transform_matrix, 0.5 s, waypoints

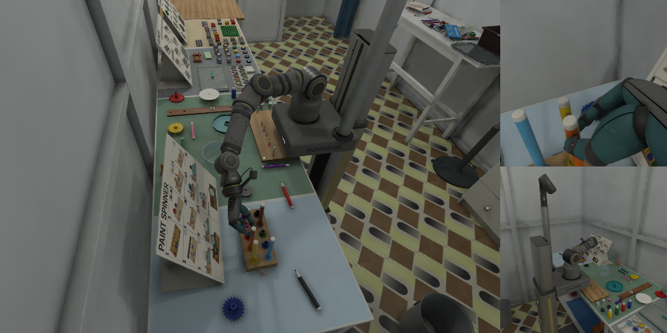R 407 531 141, -58 50 -64, 65 76 0, 2, tips 13 30 104, 14 50 105, 6 38 52. Base. Camera 524 905 858, -17 -65 -74, -98 20 5
matrix: -0.489 0.648 -0.584 0.407 0.418 0.762 0.495 0.531 0.766 -0.002 -0.643 0.141; gripper: 0.002; thumb: 0.013 0.030 0.104; index: 0.014 0.050 0.105; middle: 0.006 0.038 0.052
base: 0.000 0.000 0.000

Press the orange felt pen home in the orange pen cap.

matrix: -0.484 0.648 -0.588 0.407 0.417 0.762 0.496 0.531 0.769 -0.005 -0.639 0.136; gripper: 0.009; thumb: 0.012 0.025 0.104; index: 0.013 0.055 0.105
